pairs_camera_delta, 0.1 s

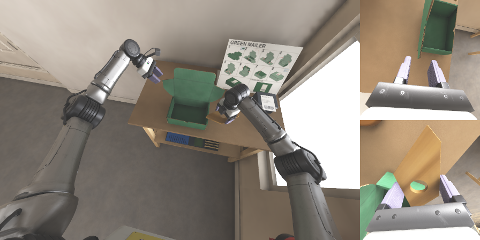R 240 -28 659, 0 46 89, 42 81 -42, 80. L -120 -231 650, 62 47 63, -21 87 -44, 40. Base. Head 12 63. Camera 691, 0 -46 -89

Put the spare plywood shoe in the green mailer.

R: position x=-60 y=-17 z=+9 rotation rx=+0.5 ry=+5.5 rz=+10.7 grip=-13 | L: position x=+0 y=+0 z=+0 | base forward=+0 left=+0 turn_left=+0.0 | head pan=+0.0 tilt=-0.1
